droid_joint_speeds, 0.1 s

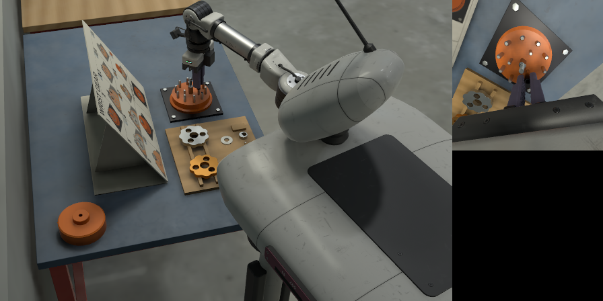R joints 40 101 -86 58 -82 99 -15, 879 -119 82, 0 1 -100, 56 -83 -1, 11. Torso joints 551. Base. Camera -440 595 1208, 62 -38 -68, -51 -86 2

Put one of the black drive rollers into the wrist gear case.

[0.01, -0.03, -0.02, 0.03, -0.02, -0.04, 0.01, 1.00, 0.000, 0.000, 0.000, 0.00]
